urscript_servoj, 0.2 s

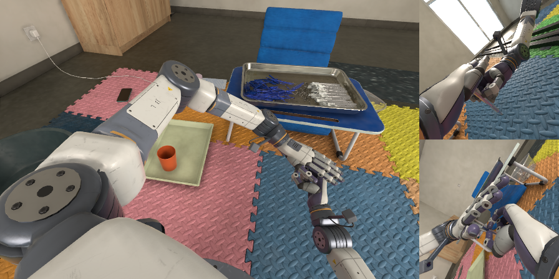R joints 30 16 -61 74 -139 -18 -93, 587 102 209, 11 98 15, 99 -12 2, 0, tips 16 36 106, 20 54 108, 6 45 62, -10 43 56, -22 42 51. L joints 84 33 -120 71 2 45 68, 577 66 187, 2 -46 -89, -1 89 -46, 30, tips 55 -104 74, 27 -144 97, 4 -154 102, -18 -145 97, -40 -123 85. Torso joints 22. Base. Head 42 46. Camera 110 54 735, 51 47 -72, 67 -74 0
servoj([0.5292, 0.2729, -1.0608, 1.2923, -2.4190, -0.3178, -1.6180]) # right
rq_move(255) # right
set_thumb([0.016, 0.036, 0.106]) # right
set_index([0.020, 0.054, 0.108]) # right
set_middle([0.006, 0.045, 0.062]) # right
set_ring([-0.010, 0.043, 0.056]) # right
set_little([-0.022, 0.042, 0.051]) # right
servoj([1.4715, 0.5803, -2.0932, 1.2445, 0.0341, 0.7878, 1.1784]) # left
rq_move(175) # left
set_thumb([0.055, -0.104, 0.074]) # left
set_index([0.027, -0.144, 0.097]) # left
set_middle([0.004, -0.154, 0.102]) # left
set_ring([-0.018, -0.145, 0.097]) # left
set_little([-0.040, -0.123, 0.085]) # left
set_torso([0.022])
set_base([0.000, 0.000, 0.0000])
set_head([0.7373, 0.8020])

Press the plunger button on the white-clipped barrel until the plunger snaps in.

servoj([0.5281, 0.2741, -1.0597, 1.2942, -2.4187, -0.3137, -1.6195]) # right
set_thumb([0.020, 0.047, 0.100]) # right
set_index([0.021, 0.042, 0.100]) # right
set_middle([0.006, 0.045, 0.063]) # right
servoj([1.4647, 0.5806, -2.0893, 1.2392, 0.0376, 0.7929, 1.1745]) # left
set_thumb([0.055, -0.103, 0.074]) # left
set_index([0.026, -0.143, 0.097]) # left
set_ring([-0.018, -0.144, 0.098]) # left
set_little([-0.040, -0.122, 0.085]) # left
set_base([0.000, 0.000, 0.0001])
